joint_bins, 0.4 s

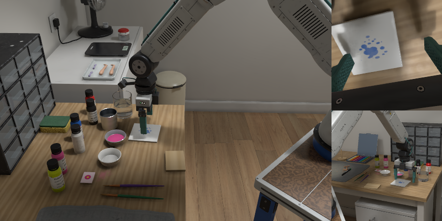R joints -27 42 99 0 39 -14, 788 253 785, 0 0 -100, 65 -76 0, 110. Camera 66 821 1407, 62 -57 -53, -68 -74 0

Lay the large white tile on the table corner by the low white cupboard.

119 127 130 128 127 137 255
